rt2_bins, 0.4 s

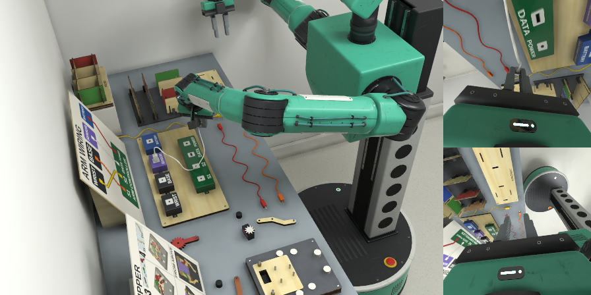R 344 -450 261, -1 29 -96, -100 0 1, 29. L 520 -161 107, -19 -29 -94, 85 -53 0, 11. Base. Camera 802 1089 1143, -20 -72 -67, -95 32 -6

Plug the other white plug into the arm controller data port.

0 128 128 128 128 128 128 188 147 142 140 175 96 68 255 128 128 128
